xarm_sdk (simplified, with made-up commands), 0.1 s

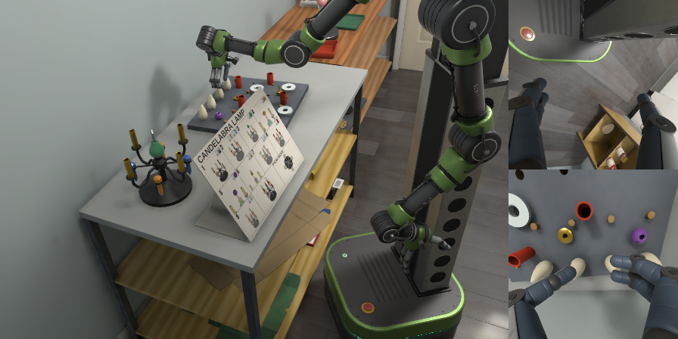R 544 -586 902, 0 0 -100, 51 86 0, 44, tips 0 -31 130, 12 29 131, -12 30 131. L 20 222 611, -39 0 -92, -92 0 39, 126, tips 0 75 145, 12 -74 147, -12 -74 147. Base. Camera 655 1126 1810, -9 -78 -62, -98 18 -7
right.set_servo_cartesian([543.7, -585.7, 902.1, 179.8, -0.1, 149.5])
right.set_gripper_position(294)
right.move_thumb(0.0, -30.9, 129.6)
right.move_index(11.5, 29.5, 130.8)
right.move_middle(-11.5, 30.0, 130.9)
left.set_servo_cartesian([20.0, 221.7, 611.4, 156.9, 0.0, -89.9])
left.set_gripper_position(850)
left.move_thumb(0.0, 75.2, 145.4)
left.move_index(11.5, -74.1, 146.5)
left.move_middle(-11.5, -74.1, 146.5)
base.move(0.0, 0.0, 0.0)

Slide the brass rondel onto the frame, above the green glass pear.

right.set_servo_cartesian([498.8, -614.8, 886.9, 179.8, -0.2, 138.5])
right.set_gripper_position(297)
right.move_thumb(0.0, -31.1, 129.6)
right.move_index(11.5, 29.8, 130.9)
right.move_middle(-11.5, 30.3, 131.0)
left.set_servo_cartesian([20.0, 221.8, 611.4, 157.0, 0.0, -89.9])
base.move(0.1, 0.1, 0.0)
